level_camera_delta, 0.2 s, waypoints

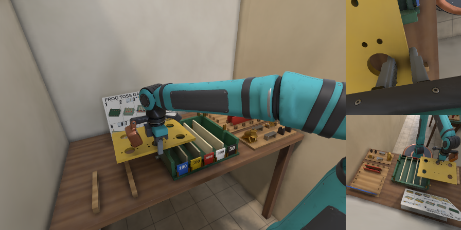R -80 405 530, -2 100 -2, 41 -1 -91, 21. Base. Camera 1354, -2 43 90, 100 6 0

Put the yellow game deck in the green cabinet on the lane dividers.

R551502544503500500479 B500500500
